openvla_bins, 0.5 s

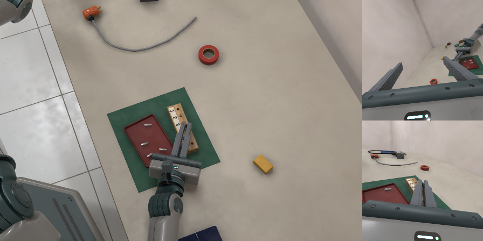R 13 20 1649, 20 -76 62, 98 18 -9, 6. L -135 -465 1602, 77 60 -23, -63 77 -9, 128. Camera 1514, 1 -47 -88

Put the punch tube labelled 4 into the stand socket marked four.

128 132 134 128 128 128 0 128 128 128 128 128 128 255
